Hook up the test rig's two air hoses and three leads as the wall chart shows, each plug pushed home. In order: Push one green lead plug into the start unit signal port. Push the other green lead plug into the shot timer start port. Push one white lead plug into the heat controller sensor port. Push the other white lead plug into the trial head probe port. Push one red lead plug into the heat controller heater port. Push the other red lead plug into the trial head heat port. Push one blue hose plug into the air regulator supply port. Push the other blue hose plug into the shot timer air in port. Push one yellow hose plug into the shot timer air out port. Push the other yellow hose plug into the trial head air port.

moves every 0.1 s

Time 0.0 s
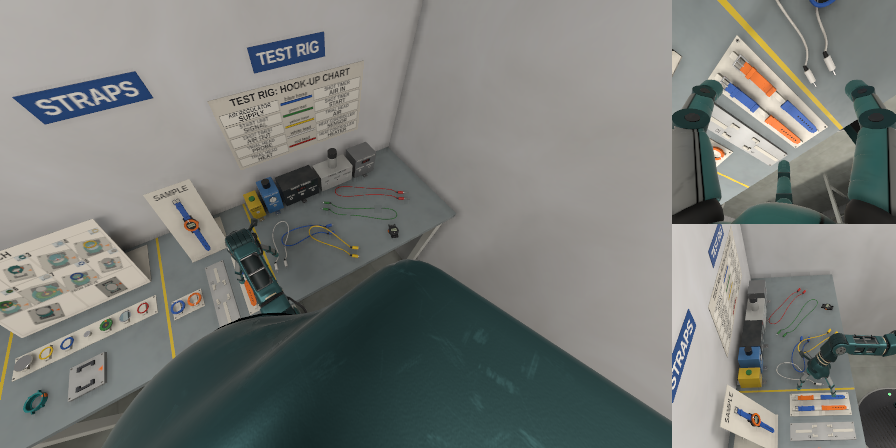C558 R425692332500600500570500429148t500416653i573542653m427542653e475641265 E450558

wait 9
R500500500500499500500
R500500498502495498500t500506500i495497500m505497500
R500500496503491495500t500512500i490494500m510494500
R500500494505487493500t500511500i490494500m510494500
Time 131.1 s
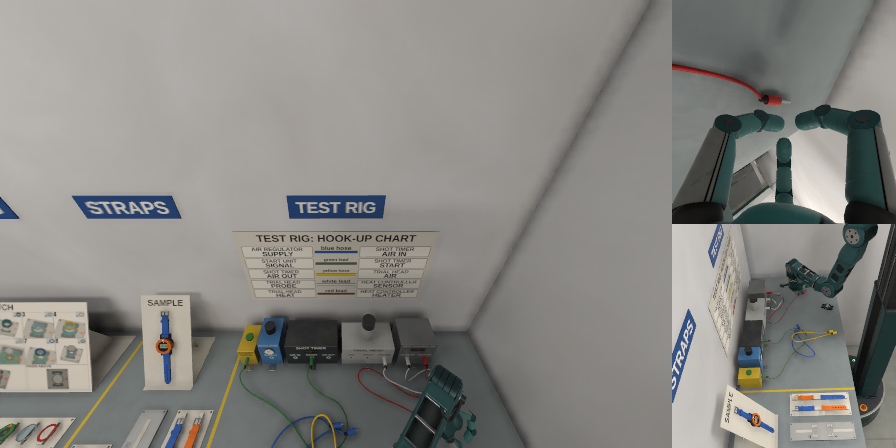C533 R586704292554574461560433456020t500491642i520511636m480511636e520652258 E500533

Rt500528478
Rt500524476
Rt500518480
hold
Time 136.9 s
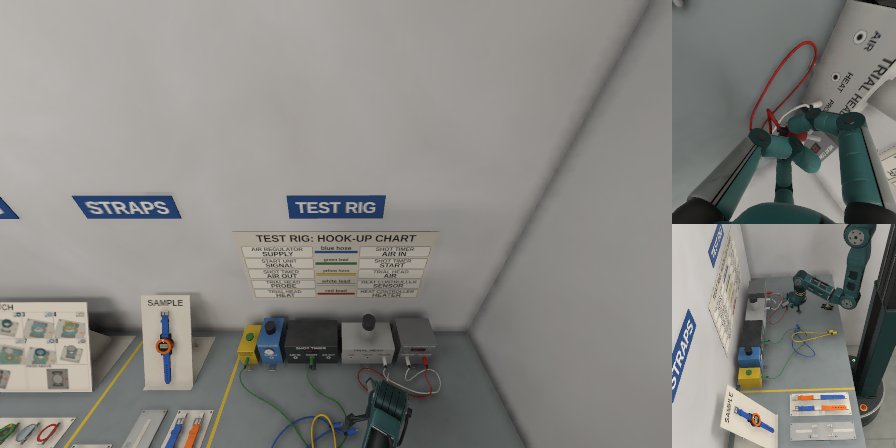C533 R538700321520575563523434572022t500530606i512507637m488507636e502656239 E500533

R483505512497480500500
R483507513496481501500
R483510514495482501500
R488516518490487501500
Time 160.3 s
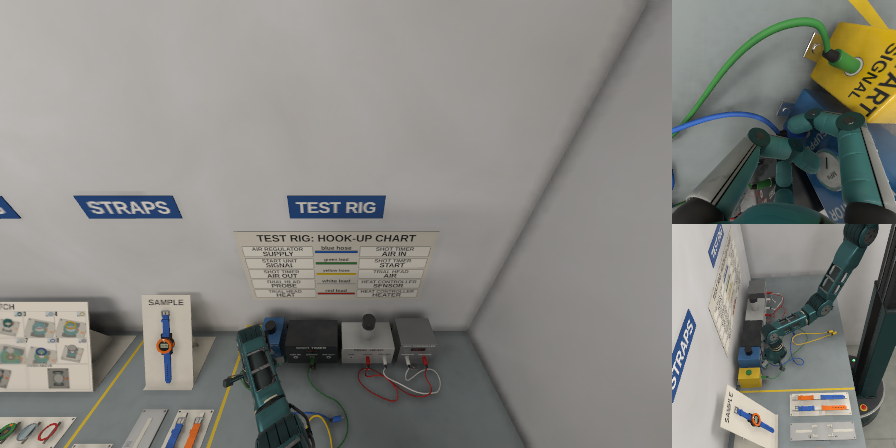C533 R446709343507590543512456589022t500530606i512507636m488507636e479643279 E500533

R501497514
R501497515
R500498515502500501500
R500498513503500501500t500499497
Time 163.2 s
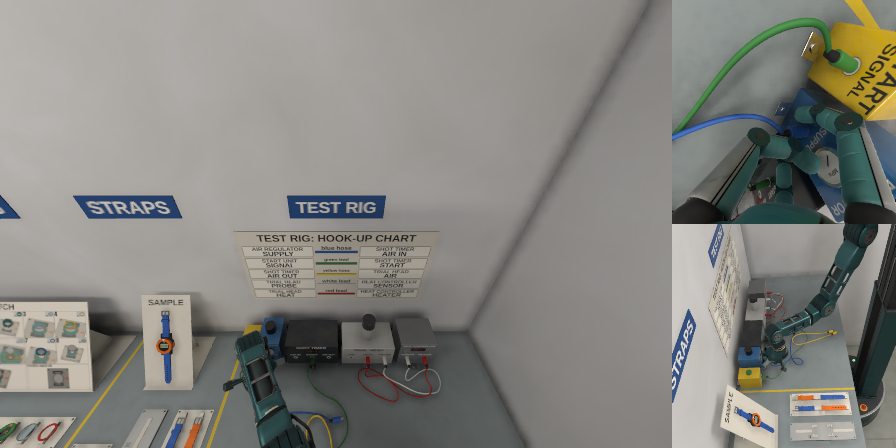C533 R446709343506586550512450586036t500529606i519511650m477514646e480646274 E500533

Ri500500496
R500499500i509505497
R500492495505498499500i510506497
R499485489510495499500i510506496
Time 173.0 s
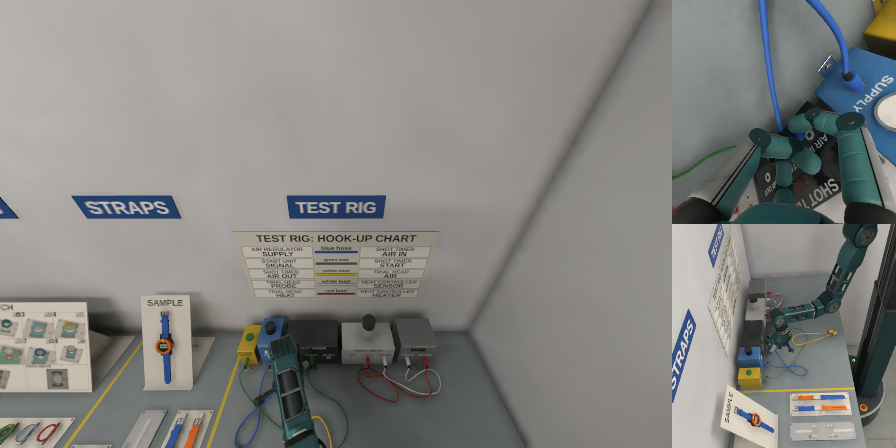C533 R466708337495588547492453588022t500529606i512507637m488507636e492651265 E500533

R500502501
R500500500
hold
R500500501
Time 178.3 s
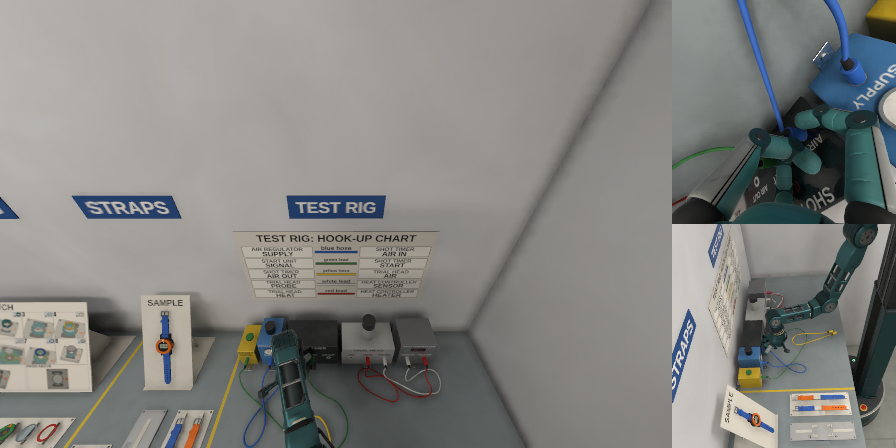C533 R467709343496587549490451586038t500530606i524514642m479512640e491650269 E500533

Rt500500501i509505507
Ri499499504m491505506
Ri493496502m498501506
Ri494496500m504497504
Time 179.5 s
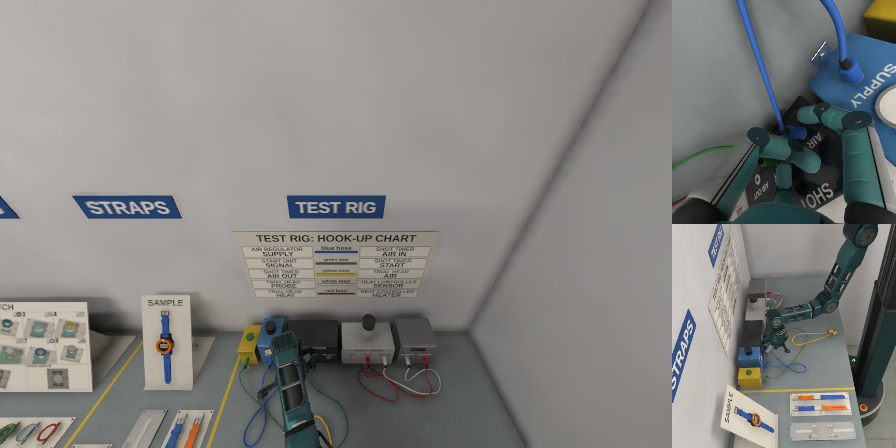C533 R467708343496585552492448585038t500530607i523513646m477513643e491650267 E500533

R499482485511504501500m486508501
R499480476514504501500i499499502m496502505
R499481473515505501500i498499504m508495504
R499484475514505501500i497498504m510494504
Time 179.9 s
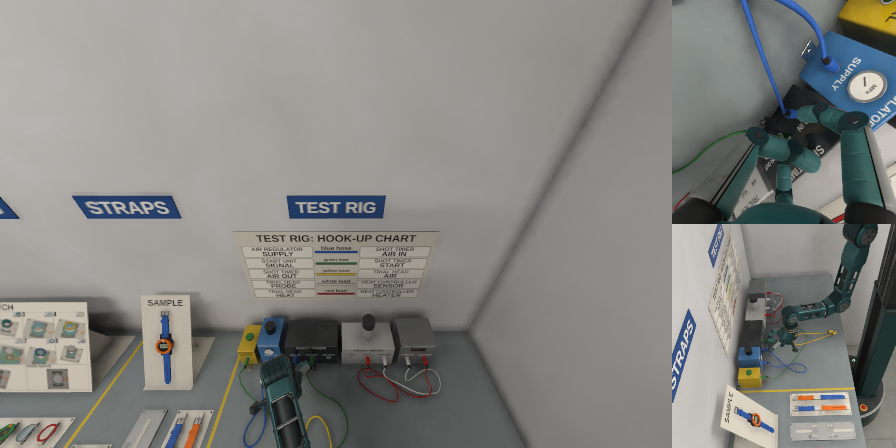C533 R466700334499574567498433574041t500530607i522513649m473515647e496655253 E500533

R499489483510503501500i498499504m510494504
R500495492m505497504
Rm502499504
hold
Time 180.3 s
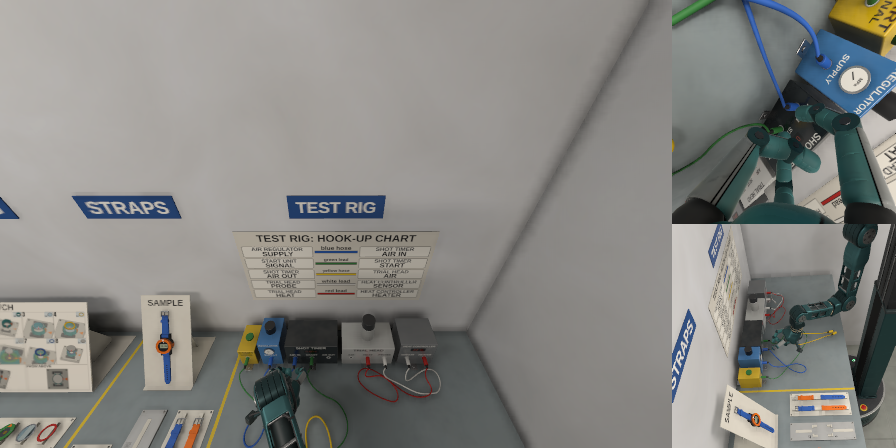C533 R466698331499570572500428570035t500530607i521512652m479512652e499656245 E500533

Rm500500501
B496500500
B484500500
B468500500
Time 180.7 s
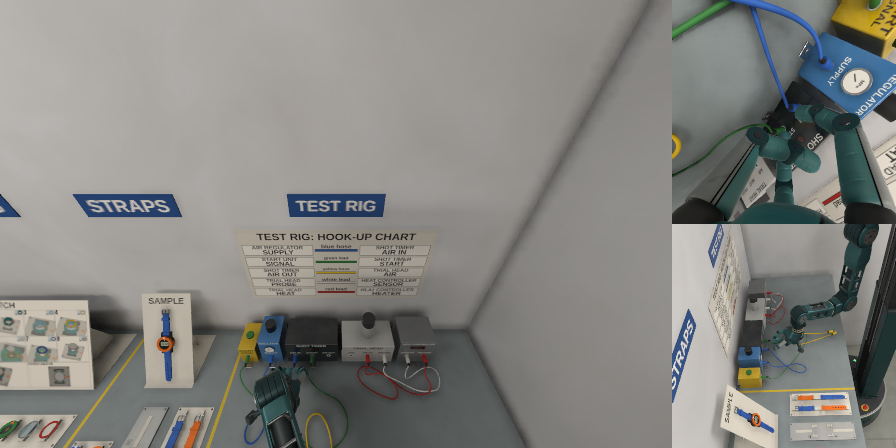C534 R466698330499570571500429570035t500530607i521512652m479512653e499655245 E500533

B454500500
B445500500
B443500500
B447500500
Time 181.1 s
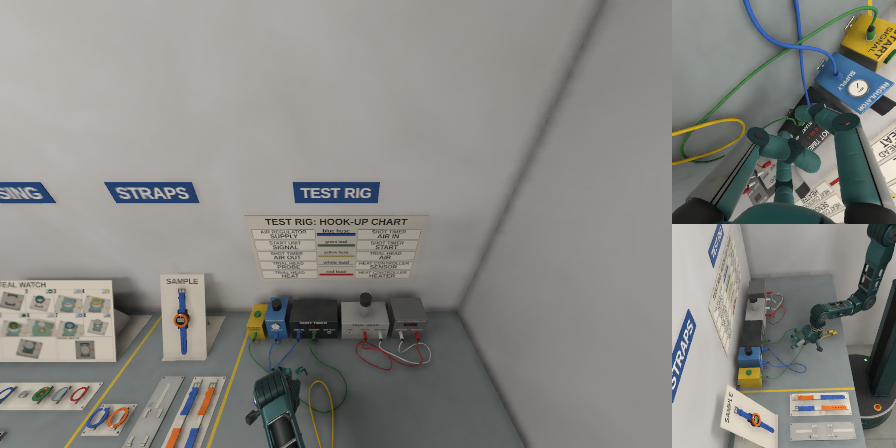C533 R466697332499569572500428569035t500530607i521512652m479512653e499656250 E500533

B458500500
B474500499
hold
hold
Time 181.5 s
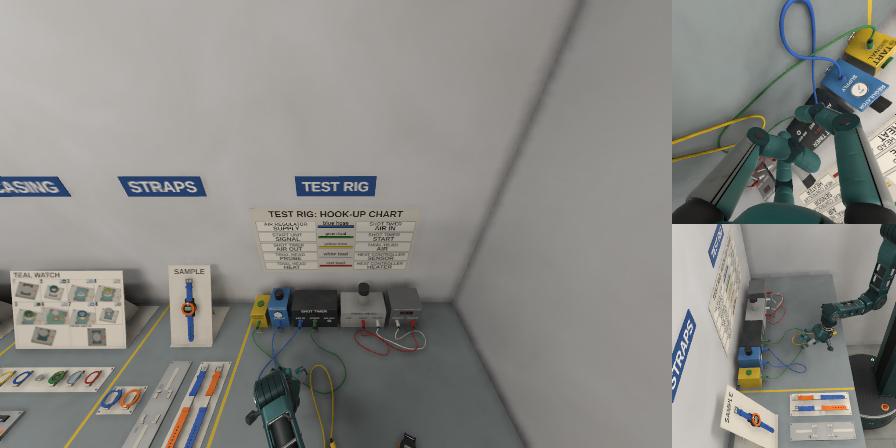C533 R466697332499569572500428569035t500530607i521512652m479512653e499656247 E500533

hold
hold
hold
hold
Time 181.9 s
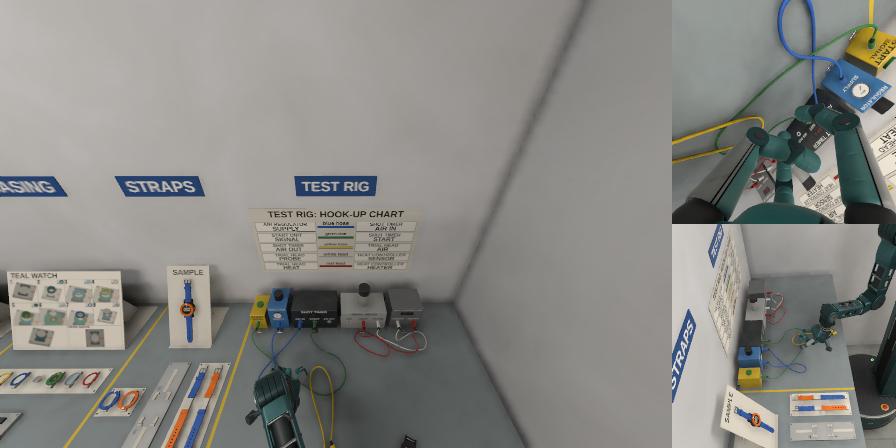C533 R466698331499570572500428570035t500530607i521512652m479512653e499656246 E500533

hold
hold
hold
hold
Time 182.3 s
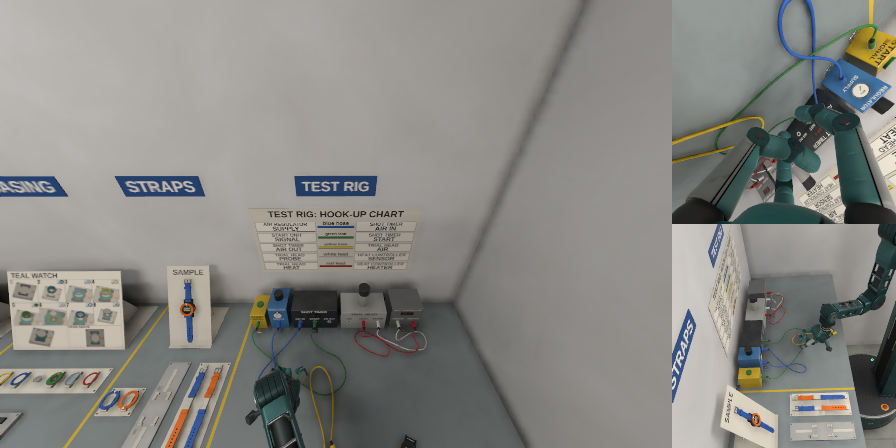C533 R466698331499570572500428570035t500530607i521512652m479512653e499656245 E500533

R503498495500505501500t500494506i499499495m501499494
R507497491501511502500t500469524i500500485m500500485
R510497488501516502500t500449528i500500485m500500485
R511498487500518503500t500456521
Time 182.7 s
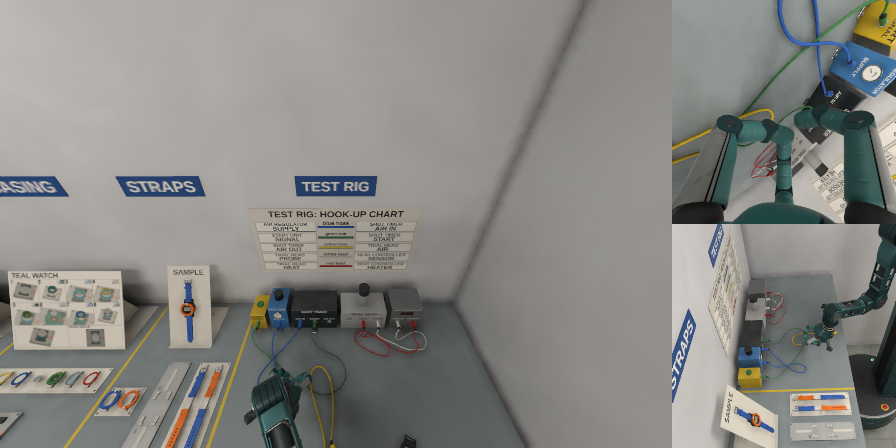C533 R470697328510569572513428568018t500493632i519511638m481511638e500656243 E500533

R512498487500519503500
R512499486500520503500t500491502
R512499486499520503500t500497501
R511500487499520503500t500499500
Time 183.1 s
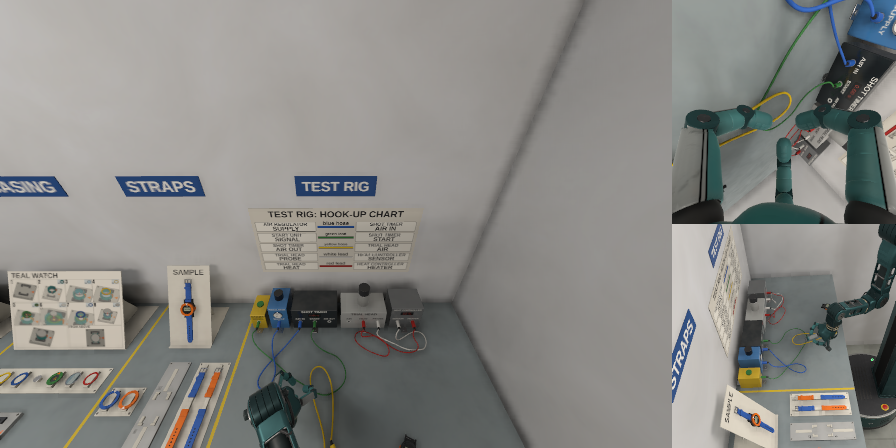C533 R474696322524570567532429563030t500477636i520512636m480512637e501656241 E500533

R511500488499519502500
R511501488499519502500
R512501488499520502500
R511502488499520502500
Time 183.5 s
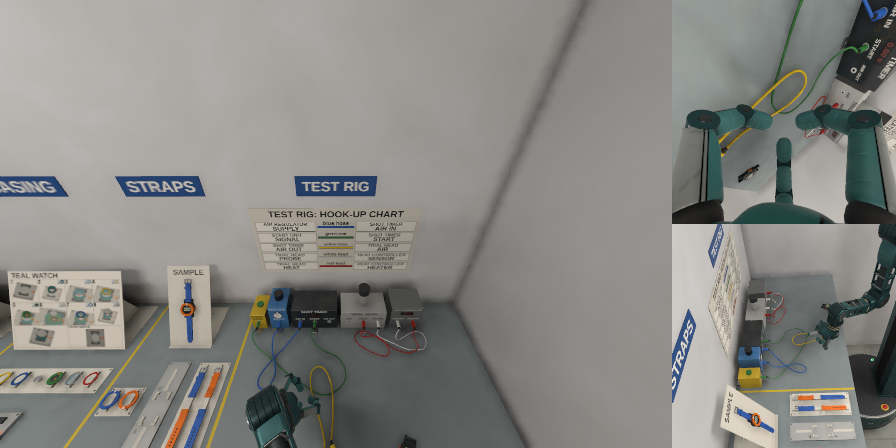C533 R480697316541572556552431551030t500477636i520512636m480512637e502656240 E500533

R511501488499520502500
R511502488499519502500
R511502489499520502500
R510502490499520501500
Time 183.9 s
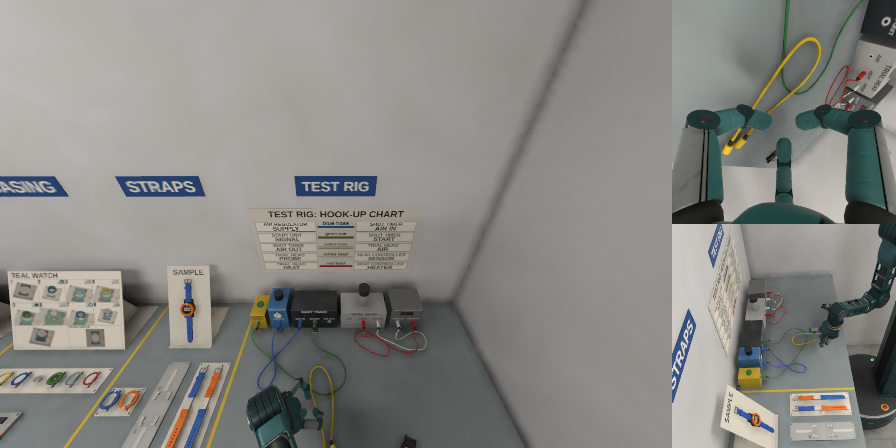C533 R484697312551574543565433537030t500477636i520512636m480512637e502656240 E500533

R509501490499520501500
R510502490499519501500
R510502491499519502500
R510502491499520501500
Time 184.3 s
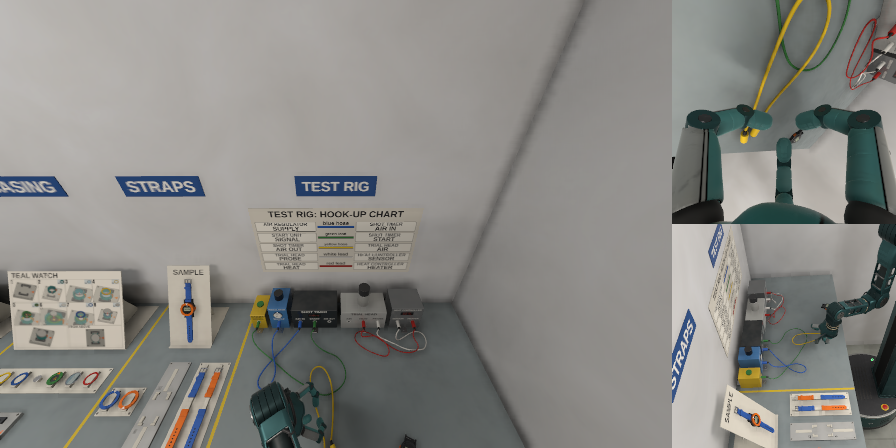C533 R489698307560576524575435516030t500477636i520512636m480512637e502656240 E500533

R509502491498520501500
R509503492498520501500
R509503492498519501500
R509503492499520500500
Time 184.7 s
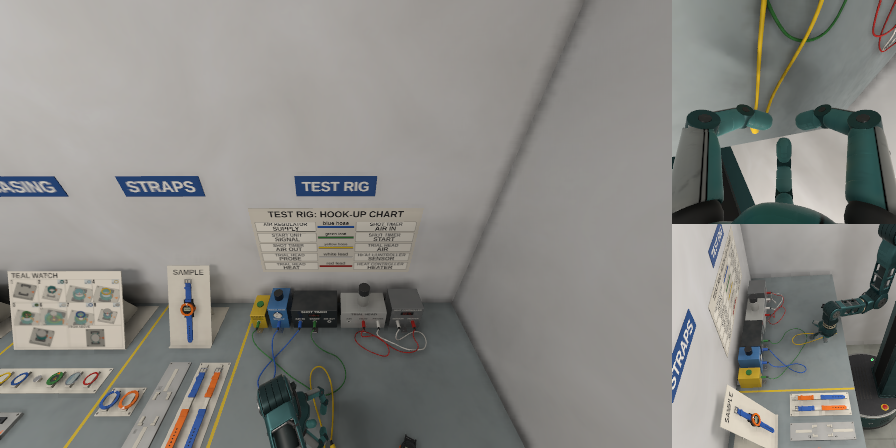C533 R493699303564577505577436496030t500477636i520512636m480512637e501656242 E500533

R508503492498520500500
R508503492498519500500
R509504493498519499500
R509504493498520499500
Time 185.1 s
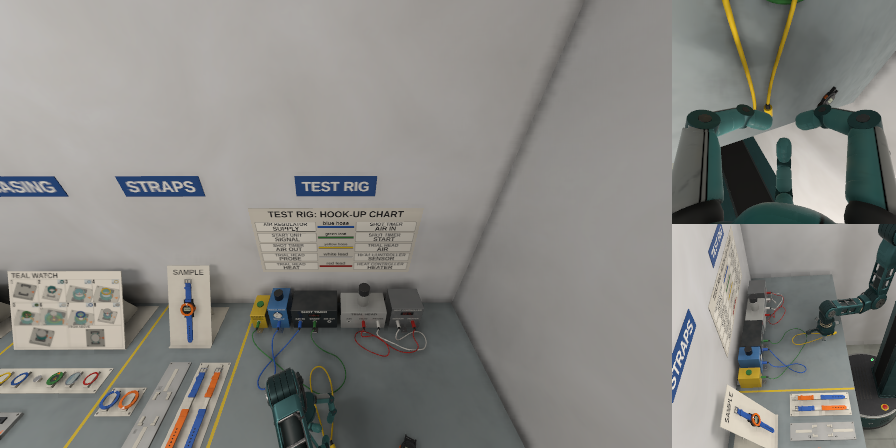C533 R496701299563576485573435476030t500477636i520512636m480512637e500656244 E500533

R508504493497520499500
R508504493497519499500
R507504494498516499500
R505503496498512499500
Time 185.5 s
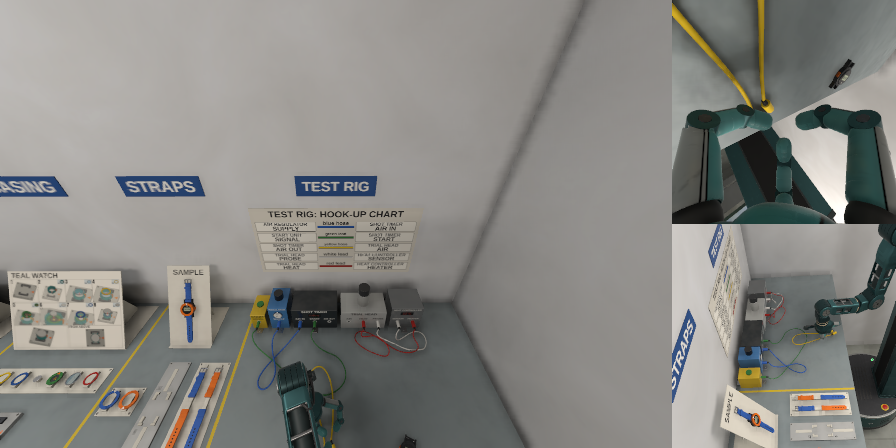C533 R499703296557575467564434461030t500477636i520512636m480512637e500656246 E500533

R503502498499507500500
hold
hold
hold
Rt500514507
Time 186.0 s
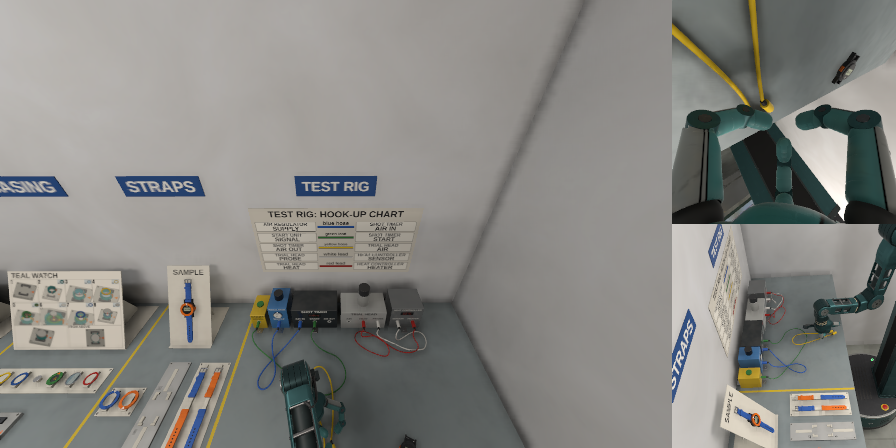C533 R500703295556575464562433459030t500477636i520512636m480512637e500656247 E500533

Rt500515507
Rt500522496
Rt500528480
Rt500528478
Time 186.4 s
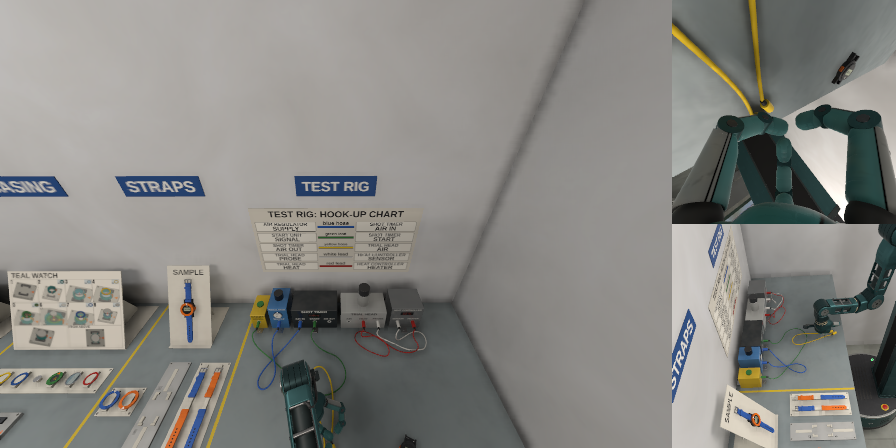C533 R500703295556575464563433459017t500496639i520512636m480512637e500656247 E500533

Rt500524478
Rt500518481
hold
hold
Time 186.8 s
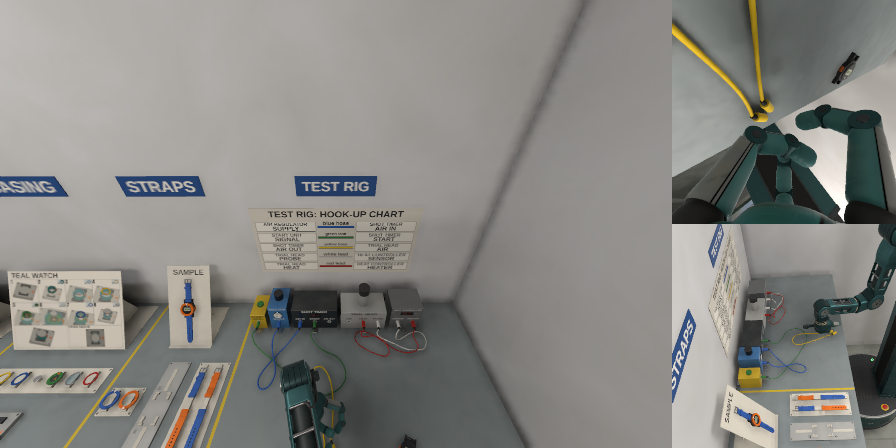C533 R500703295556575464563433459033t500528609i520512636m480512637e500656247 E500533

R501504500503503504500
R501509500507506509500
R502513500510508513500
R502514499511509514500
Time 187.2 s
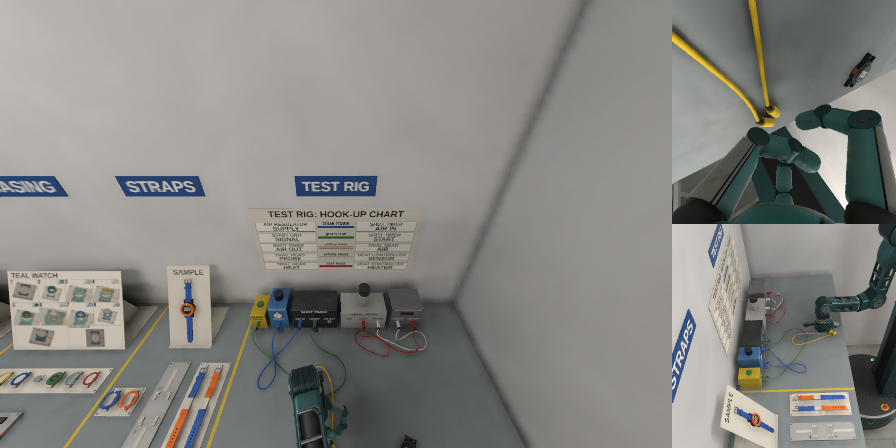C533 R500706296545583467566444450034t500530607i520512636m480512637e502656242 E500533

R502514499511509513500
R501514500511508512500
R501517501508506509500
R501519500505504506500
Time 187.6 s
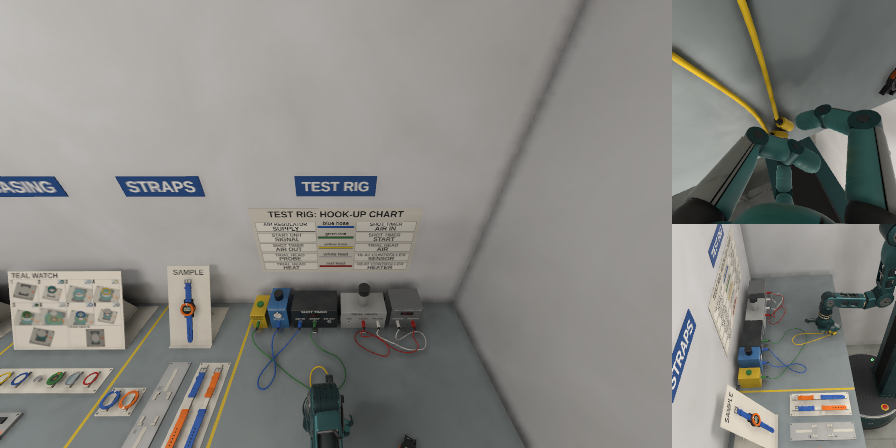C533 R500713296527593475567463436034t500530607i520512636m480512637e503656234 E500533

R500514500
R500506500
hold
hold
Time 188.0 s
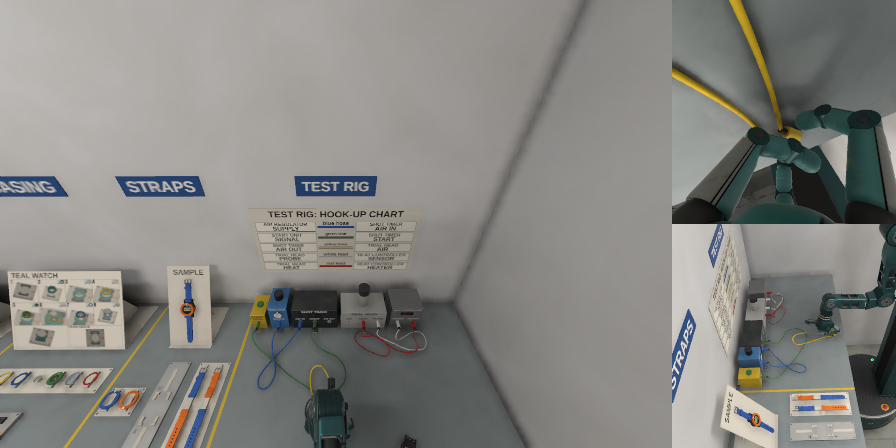C533 R500716296524594476567466434034t500530607i520512636m480512636e503656232 E500533

hold
Ri498499501m502499501
Ri490494503m510494503
Ri486492496
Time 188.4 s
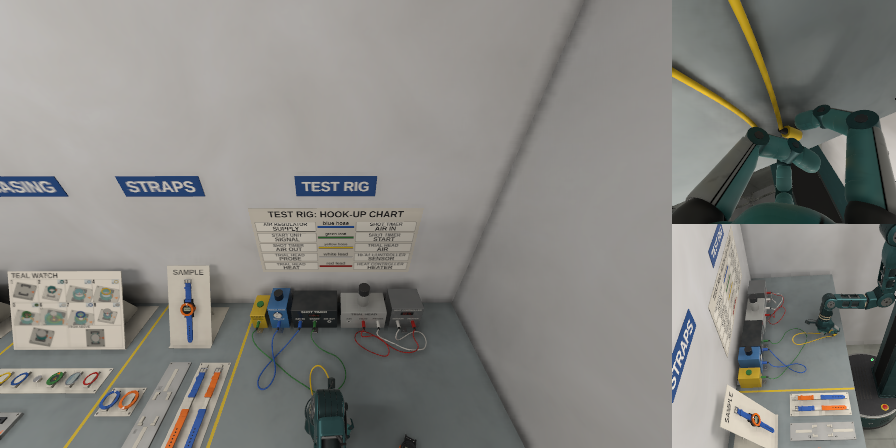C533 R500716296524594476567466434031t500530607i518511638m482510638e503656232 E500533

Ri485491492m510494503
Ri484491487m516491489
Ri484491485m518490485
hold
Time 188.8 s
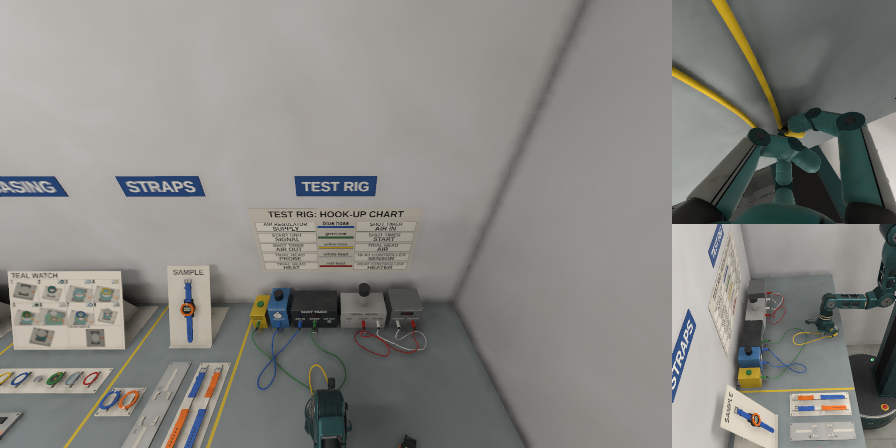C533 R500716296524594476567466434023t500530607i512507637m486508641e503656232 E500533

Ri483490484
Rt500500499m516491486
hold
hold
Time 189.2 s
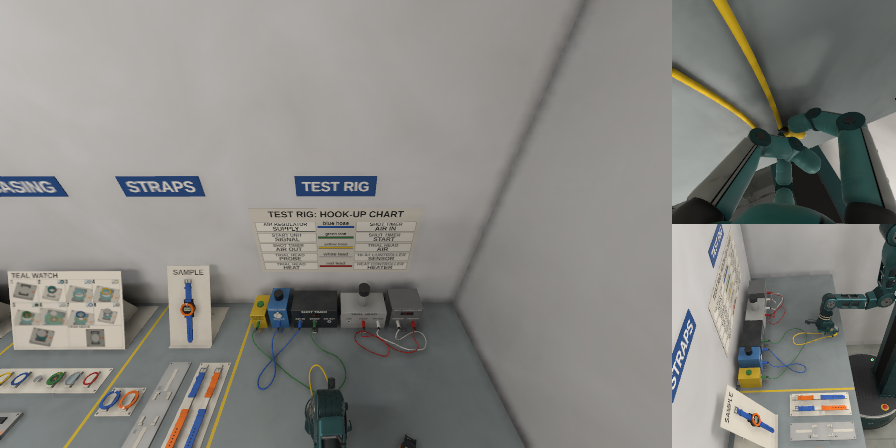C533 R500716296524594476567466434023t500530606i512507637m486508640e503656232 E500533

hold
R500498500
R500491500497500496500
R500483500493499492500
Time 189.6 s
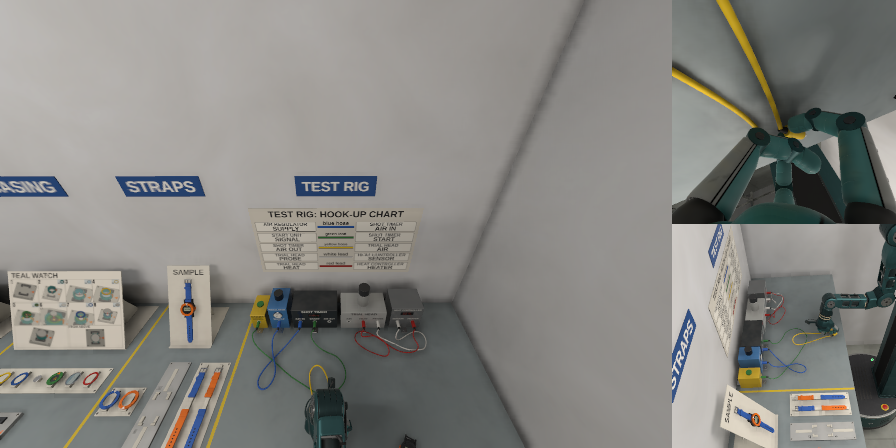C533 R500715296526593474566464435023t500530606i512507637m486508640e503656233 E500533

R502476503490497489500
R505475505489495489500
R509479509492490490500
R513486512495485493500
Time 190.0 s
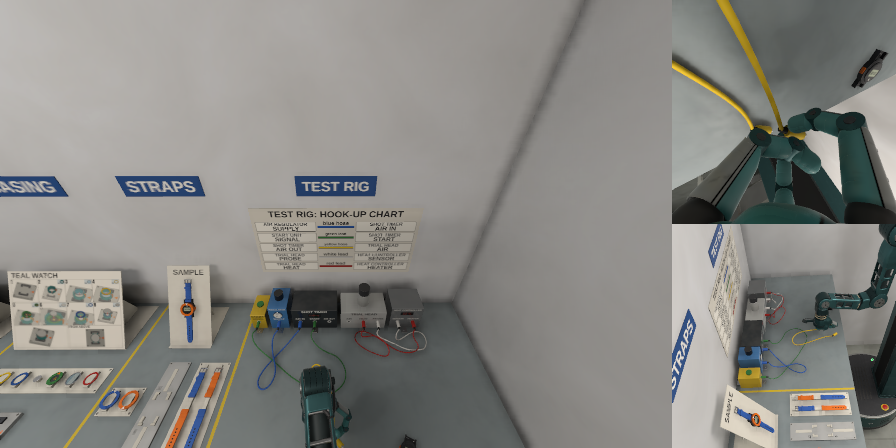C533 R502706297542584466565446446023t500529606i512507637m486508640e502656243 E500533

R517492514497481496500
R518496515498480498500
R518498516499480498500
R518498517500481499500
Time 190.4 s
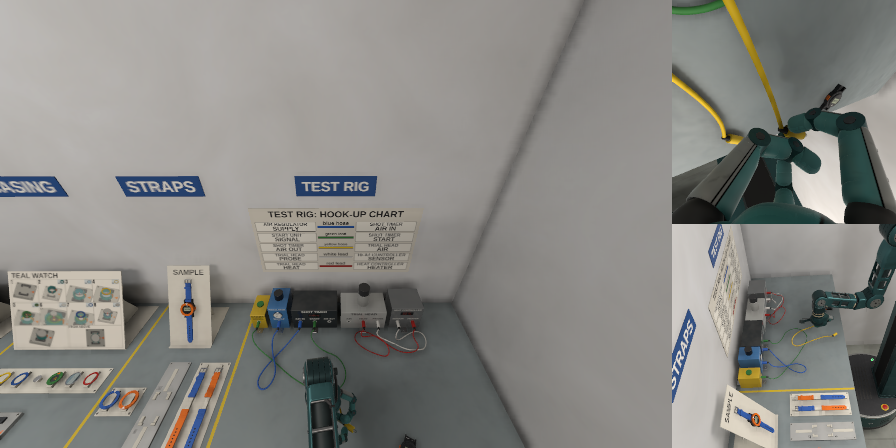C533 R510703304553581477574442466023t500530606i512507637m486508640e501656247 E500533

R519497517500481499500
R519498517500480499500
R519498517499480499500
R518498518499480499500
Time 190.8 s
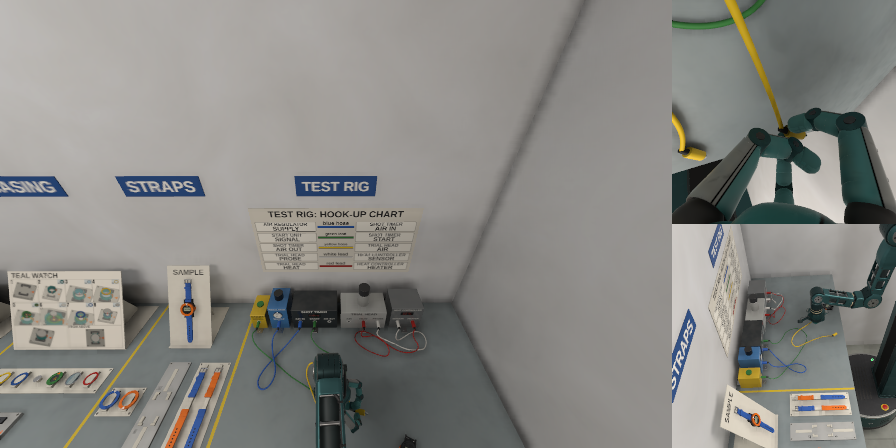C533 R518702311558581492580441488023t500529606i512507637m486508640e502655249 E500533

R514498519500480499500
R510498520501481499500
R504498521502481498500
R499498522503481497500
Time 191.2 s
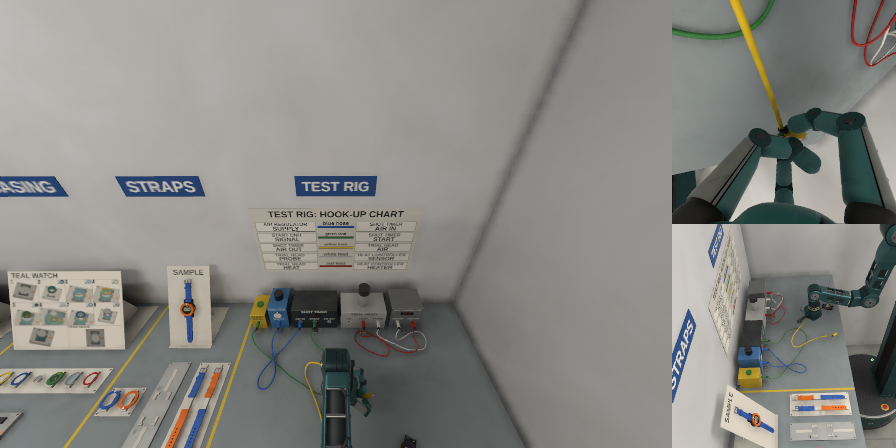C533 R522701320559580509579440510023t500530606i512507637m486508640e502655251 E500533

R495498523503480497500
R494498523502480497500
R494498524502481496500
R494498524502481496500
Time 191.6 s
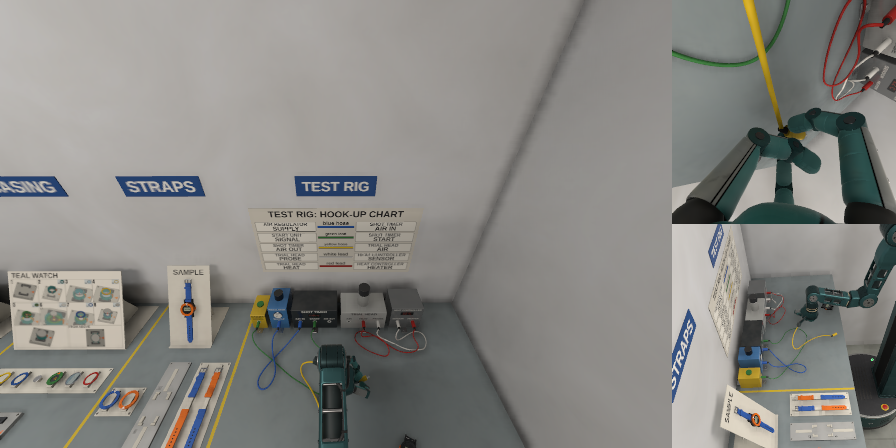C533 R520701330558576528571436529023t500530606i512507637m486508640e502655254 E500533

R494498525502481496500
R494497525502481496500
R494497525501481496500
R492498524500480497500
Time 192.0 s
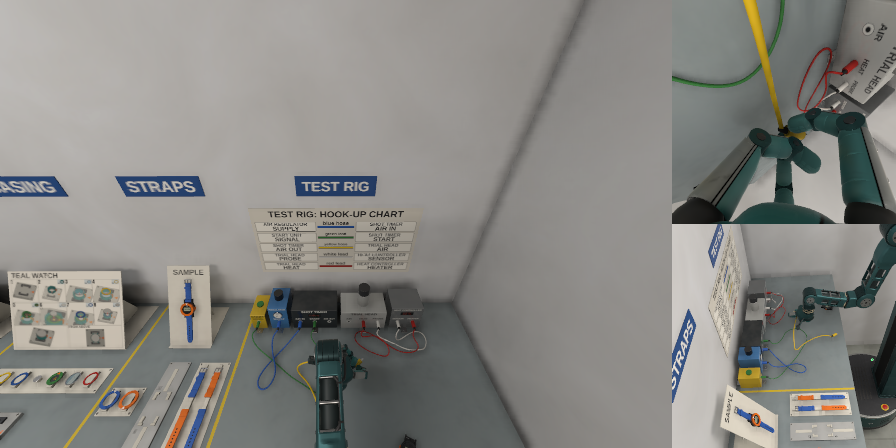C533 R518700339553573543559431543023t500529606i512507637m486508640e501654257 E500533

R490498523500480497500
R488497521499481498500
R486496519499481499500
R484496518498480500500
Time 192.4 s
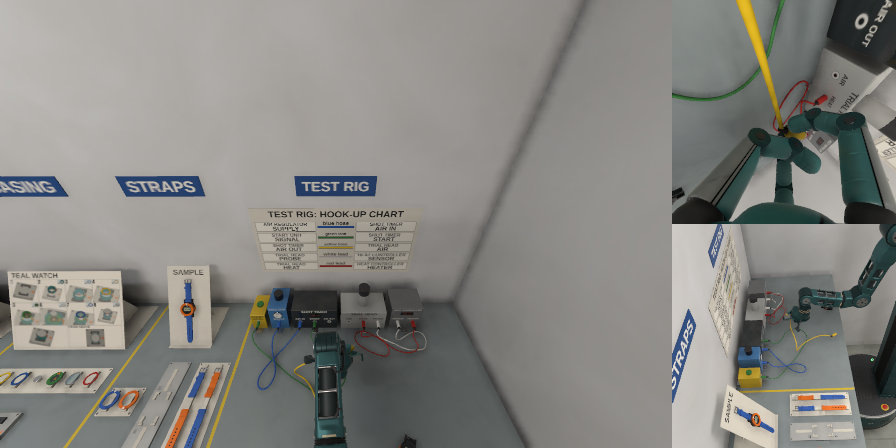C533 R513699349542571556543430557023t500530606i512507637m486508640e501653262 E500533

R482497516497480501500
R482497516497481501500
R482497516497481501500
R482497516497481501500
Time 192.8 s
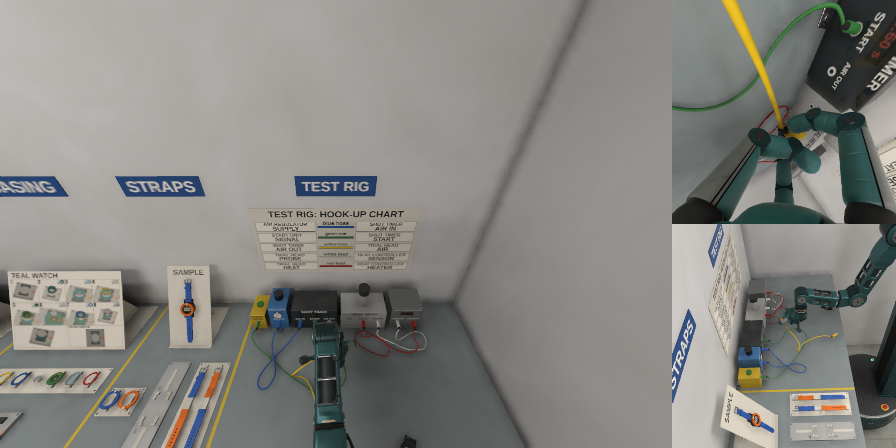C533 R504697357523574563523433571023t500529606i512507637m486508640e500651268 E500533

R482496517497481501500
R483496516496481502500
R485496514496483502500
R488497512497487501500
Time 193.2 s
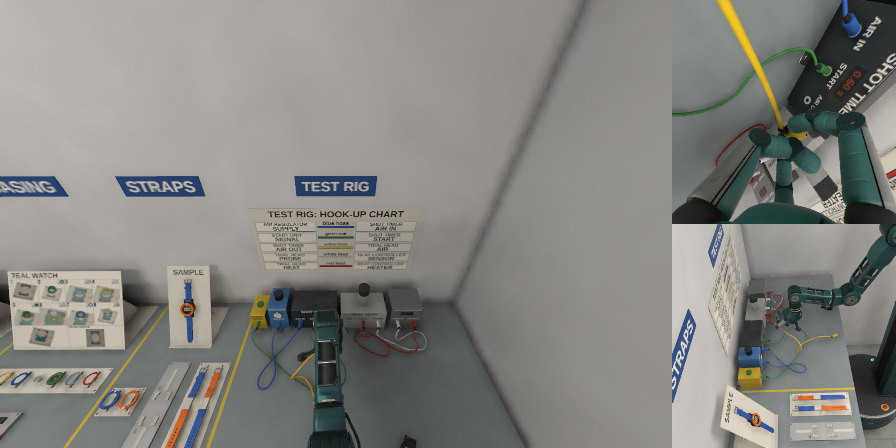C533 R497696363504578563505437578023t500530606i512507637m486508640e500648275 E500533

R492499507498492500500
hold
hold
hold
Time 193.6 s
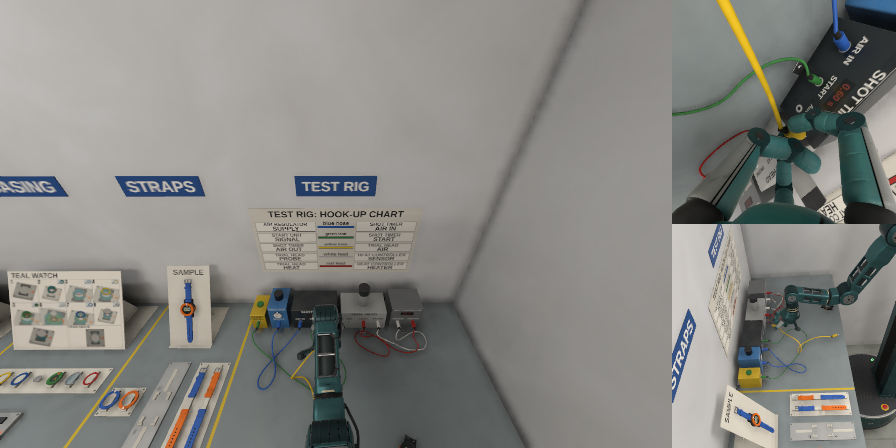C533 R495696365500579561499439579023t500530606i512507637m486508640e499646278 E500533

R501502500
R501508500e500509499
R500515500e500517499
R500519499e500521499
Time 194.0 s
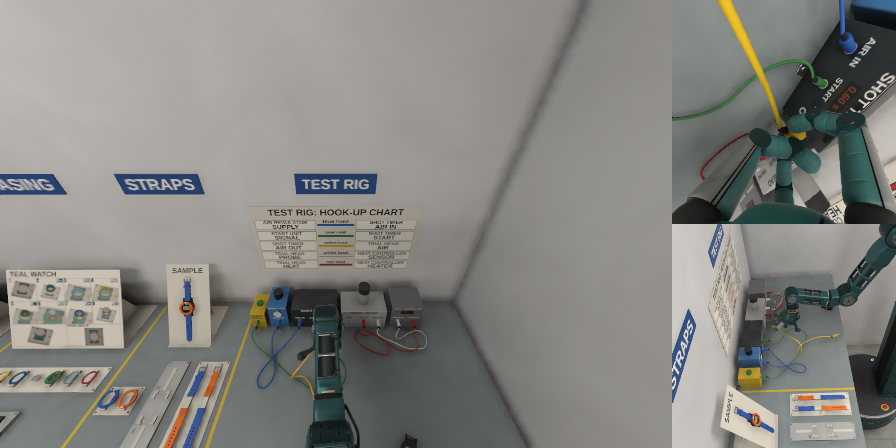C533 R495696365500579561499439579023t500529606i512507637m486508640e499647278 E500533

R500514500e500515500
hold
hold
hold
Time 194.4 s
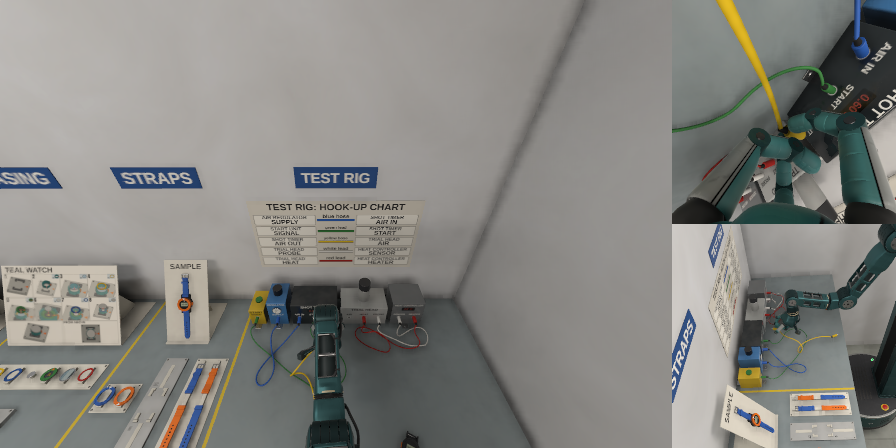C533 R495695365500579561499439579023t500530606i512507637m486508640e500647278 E500533

hold
R500501501
R499504506496499500500
R499507511491498500500
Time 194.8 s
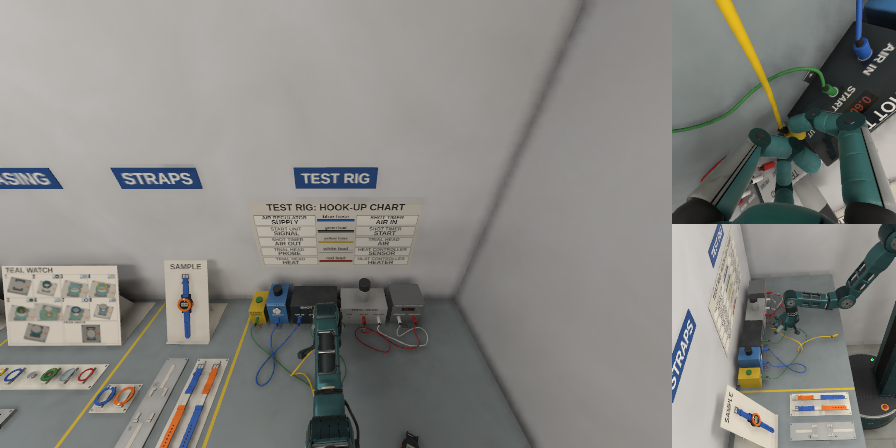C533 R495697367499581559498441581023t500529606i512507637m486508640e499646280 E500533

R500509515487497500500
R500510516486497500500
R500508514488498500500
R500505509492499500500
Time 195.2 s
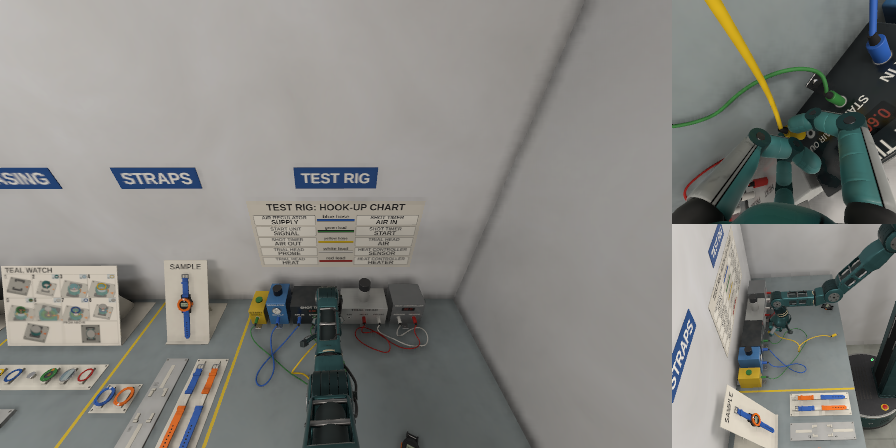C533 R495701372498590544496456590023t500530606i512507637m486508640e499635295 E500533

R500502504495499500500
hold
hold
hold
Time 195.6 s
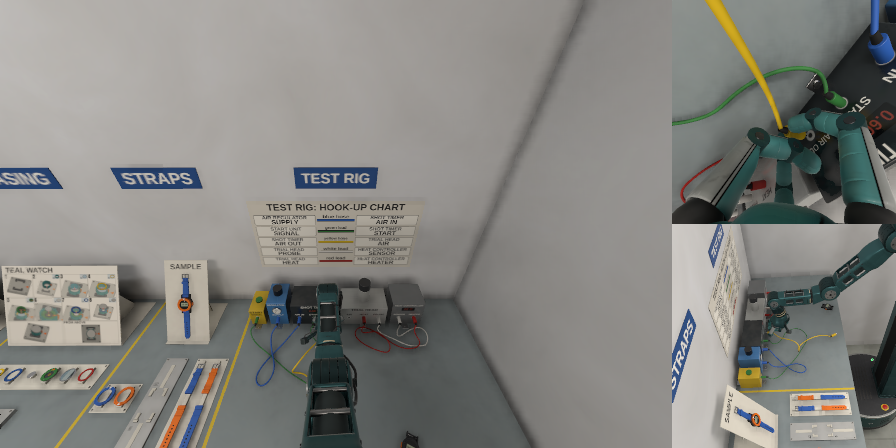C533 R495701372497591541495459591023t500530606i512507637m486508640e499631300 E500533

hold
hold
hold
R500501504
R500501507
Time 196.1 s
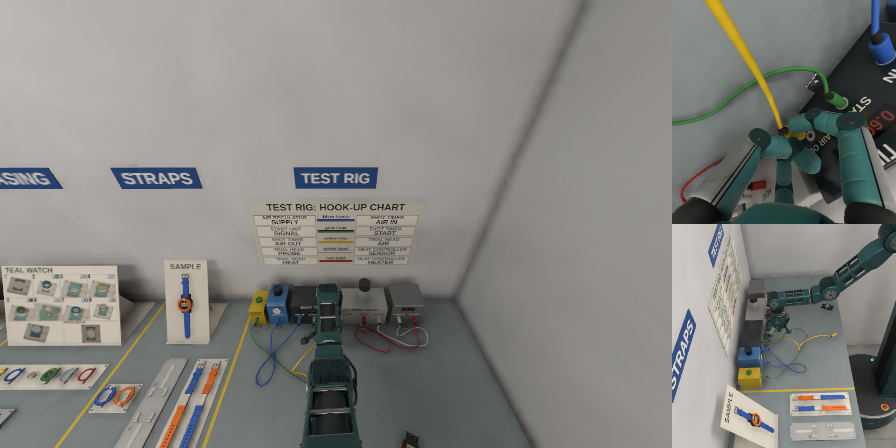C533 R495701373497591541495459591023t500530606i512507637m486508640e499630300 E500533

R501501508
R501501506
R502502503
R501501503
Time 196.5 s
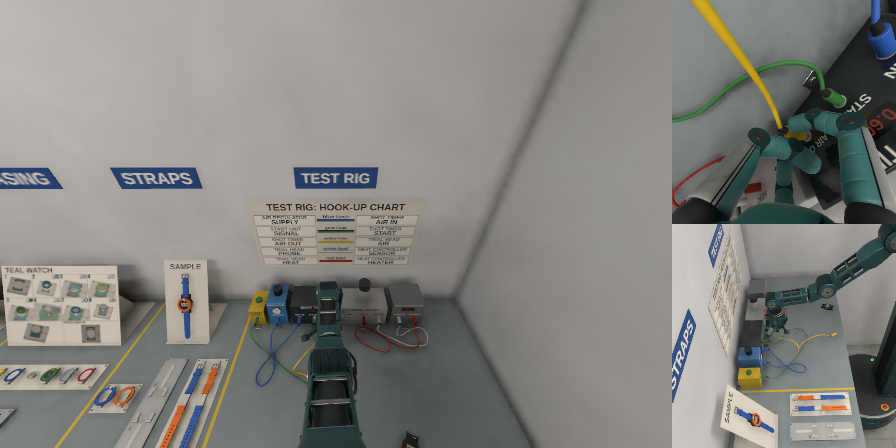C533 R495702375497591541495459591023t500530606i512507637m487508639e499627303 E500533

R501500504500501500500
R501499505
R501498506
R501497506
